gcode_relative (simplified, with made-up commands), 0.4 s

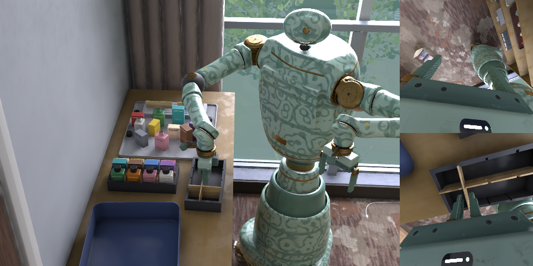R 519 -38 94, 0 0 -100, -73 -68 0, 14. L 284 358 217, 0 0 -100, 0 -100 0, 110. Base. Camera 1517 1092 1352, -54 -62 -57, -76 65 0

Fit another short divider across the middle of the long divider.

T1 G91 G1 X-28.8 Y-76.8 Z20.6 A0.0 B-0.1 C-0.1 S22.0
